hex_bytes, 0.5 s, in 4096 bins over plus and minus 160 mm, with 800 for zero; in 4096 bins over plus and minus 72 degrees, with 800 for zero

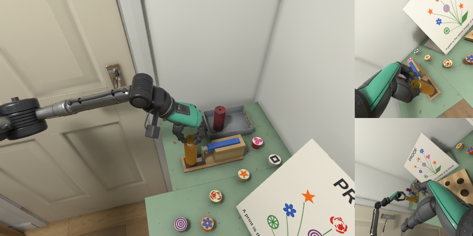R -26 449 -41, -31 -10 94, 91 26 33, 96, tips 15 -12 123, 21 106 124, 4 106 125, -13 107 122, -28 104 102. L -4 543 381, -1 100 2, -100 -1 -9, 18, tips 15 -31 124, 25 -63 125, 5 -64 124, -10 -41 58, -22 -41 53. Base. Camera 691, -6 76 65, 100 7 0

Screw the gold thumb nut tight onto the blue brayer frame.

8008008008008008000008008008008008008008008008008008008008008008007FC7FC7FF807807B9DF9E7EB7FE8067FE80E7F68008008007F57ED7E87FB7F57E9800800800
